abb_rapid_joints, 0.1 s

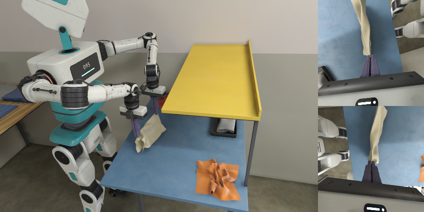R joints 100 17 -113 105 95 -68 0, 388 -34 128, 0 1 -100, 100 -8 0, 2. L joints 94 45 -107 115 87 -76 -25, 400 181 128, 0 0 -100, -100 8 0, 2. Torso joints 408. Base. Camera 887 -815 841, -36 77 -52, 92 37 -9
T_ROB_R: MoveAbsJ [100.1,16.6,-113.3,105.2,94.8,-67.6,0.3], vmax, fine, tool0;
T_ROB_R: g_MoveTo 1.5;
T_ROB_L: MoveAbsJ [93.9,45.0,-107.3,114.8,86.5,-75.7,-25.0], vmax, fine, tool0;
T_ROB_L: g_MoveTo 2.4;
Set_torso [408.4];
Set_base [0.0,0.0,0.0];

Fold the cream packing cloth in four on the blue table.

T_ROB_R: MoveAbsJ [102.4,17.0,-111.2,108.4,97.5,-69.5,9.2], vmax, fine, tool0;
T_ROB_R: g_MoveTo 0.0;
T_ROB_L: MoveAbsJ [95.9,44.7,-105.4,113.1,90.6,-78.5,-34.1], vmax, fine, tool0;
T_ROB_L: g_MoveTo 0.0;
Set_base [0.1,-0.1,0.0];
